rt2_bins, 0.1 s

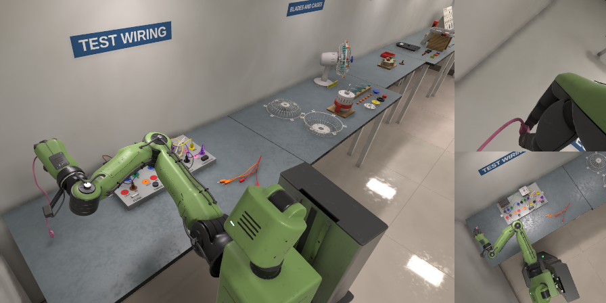R 383 -574 406, 12 -91 -41, 17 -38 91, 0, tips 15 35 124, 16 55 125, 6 45 63, -10 43 56. Base. Camera 373 234 957, -49 -63 -61, -82 56 9

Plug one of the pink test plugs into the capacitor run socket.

0 128 128 128 128 128 128 255 128 128 128 128 128 128 128 128 128 128 128 128 112 128 128
